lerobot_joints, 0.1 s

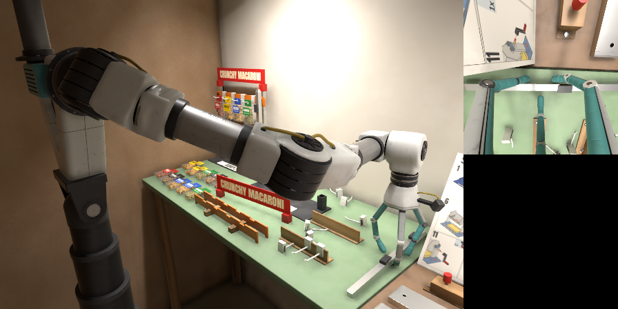R joints 53 50 -57 67 67 -84 -139, 610 -512 15, 0 0 -100, -87 49 0, 53, tips 0 -34 199, 29 17 199, -27 15 199. Torso joints 423. Base. Camera -171 -850 572, 58 75 -32, 78 -63 -6
{"j1.pos": 52.8, "j2.pos": 50.3, "j3.pos": -56.7, "j4.pos": 67.1, "j5.pos": 67.4, "j6.pos": -83.5, "j7.pos": -139.2, "grip.pos": 30, "thumb_x.pos": 0.0, "thumb_y.pos": -33.9, "thumb_z.pos": 199.3, "index_x.pos": 28.7, "index_y.pos": 16.9, "index_z.pos": 199.5, "middle_x.pos": -26.9, "middle_y.pos": 15.5, "middle_z.pos": 199.4, "t1.pos": 423.3, "forward.pos": 0.0, "left.pos": 0.0, "turn_left.pos": 0.0}

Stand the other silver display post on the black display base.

{"j1.pos": 52.8, "j2.pos": 50.3, "j3.pos": -56.7, "j4.pos": 67.1, "j5.pos": 67.4, "j6.pos": -83.5, "j7.pos": -139.2, "grip.pos": 28, "thumb_x.pos": 0.0, "thumb_y.pos": -31.4, "thumb_z.pos": 199.2, "index_x.pos": 26.7, "index_y.pos": 15.9, "index_z.pos": 199.4, "middle_x.pos": -21.9, "middle_y.pos": 12.5, "middle_z.pos": 199.4, "t1.pos": 423.3, "forward.pos": 0.0, "left.pos": 0.0, "turn_left.pos": 0.0}
